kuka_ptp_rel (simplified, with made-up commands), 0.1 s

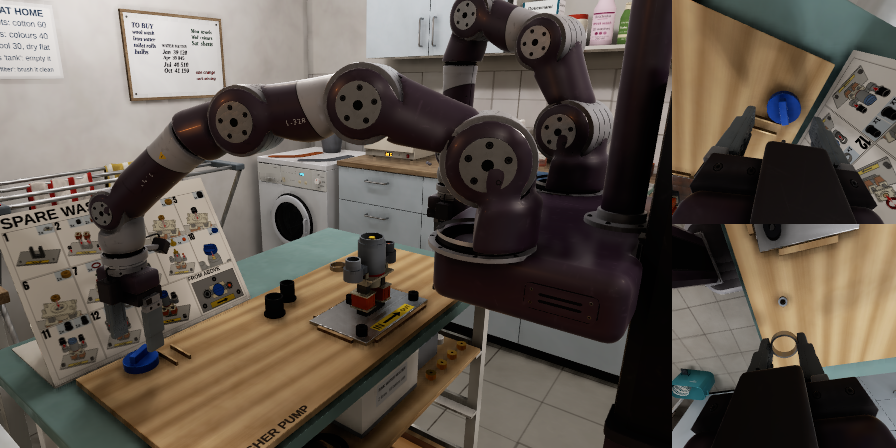R joints 11 22 34 122 5 2 -106, 308 -237 101, -1 0 -100, 100 0 -1, 37. L joints 23 67 19 42 0 52 78, 563 397 69, 0 0 -100, 98 18 0, 78. Torso joints 827. Base. Camera -159 744 482, 61 -74 -29, -77 -63 -1

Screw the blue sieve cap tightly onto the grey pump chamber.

R: PTP_REL {A1 -0.01, A2 -0.02, A3 0.04, A4 -0.03, A5 0.05, A6 0.01, A7 -0.05}
R: GRIP(24.1)
L: PTP_REL {A1 0.01, A2 1.68, A3 -0.36, A4 -1.01, A5 0.00, A6 -0.31, A7 -0.01}
